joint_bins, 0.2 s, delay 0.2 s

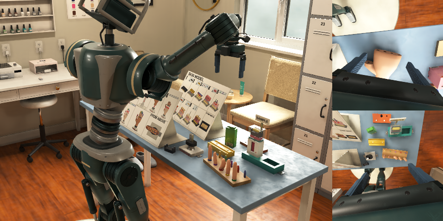R joints -20 132 32 104 -51 86 -149, 405 -311 427, 0 0 -100, 0 -100 0, 110. L joints 80 66 -113 60 -76 60 -38, 443 566 65, 0 -1 -100, 48 88 -1, 110. Torso joints 494. Base. Camera -845 -1178 806, 67 66 -35, 70 -71 1

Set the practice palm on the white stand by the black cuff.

128 128 128 128 128 128 128 255 119 126 130 124 133 118 124 254 128 128 128 128
